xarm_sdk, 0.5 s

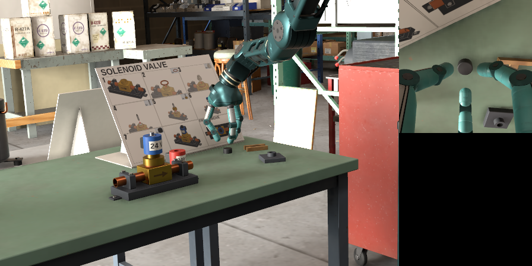R 540 -237 48, 0 0 -100, -94 -35 0, 38, tips 0 -27 153, 23 14 152, -24 14 152. Base. Camera -461 1349 444, 56 -81 -20, -83 -56 -5
arm.set_servo_cartesian([540.1, -236.6, 48.3, -179.9, -0.1, -69.3])
arm.set_gripper_position(218)
arm.move_thumb(0.0, -27.4, 152.8)
arm.move_index(23.5, 13.6, 152.5)
arm.move_middle(-23.6, 13.6, 152.5)
base.move(0.0, 0.0, 0.0)

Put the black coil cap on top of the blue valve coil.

arm.set_servo_cartesian([540.8, -236.0, 47.1, -179.9, -0.2, -69.2])
arm.set_gripper_position(220)
arm.move_index(23.6, 14.0, 152.6)
arm.move_middle(-23.7, 14.1, 152.6)
base.move(-0.1, 0.0, 0.0)
